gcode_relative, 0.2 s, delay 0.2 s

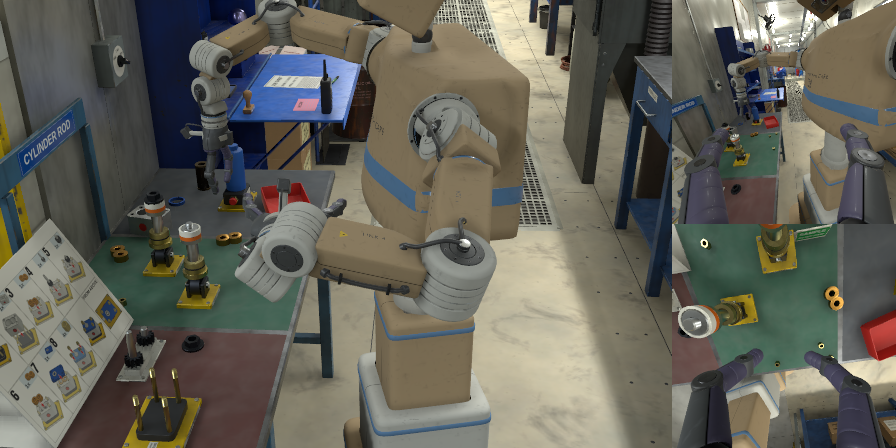R 414 -376 251, 0 0 -100, -42 -91 0, 48, tips 0 -32 146, 0 32 146. L 281 258 484, -22 -97 -7, -97 23 -6, 126, tips 0 75 146, 0 -74 147. Base. Camera 349 1364 1013, -11 -88 -46, -99 14 -3

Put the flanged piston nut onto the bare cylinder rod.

T1 G91 G1 X0.8 Y-0.4 Z-0.4
T2 G91 G1 X1.3 Y-0.1 Z-0.2
M100 (base) -12.5 3.4 0.0
